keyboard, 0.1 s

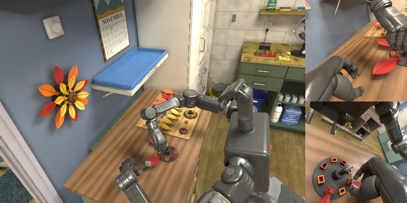R -11 862 755, -8 99 -8, 59 -2 -81, 9, tips 15 30 124, 15 64 125, 6 43 73, -10 40 66, -22 39 59. L -138 857 619, 23 92 30, 45 17 -88, 26, tips 15 -26 124, 24 -68 126, 6 -67 125, -10 -40 66, -21 -39 60. Base. Camera 920, -4 57 82, 100 6 0

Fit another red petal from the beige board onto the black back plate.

R> a5 r4 w24 i1 e4 l1
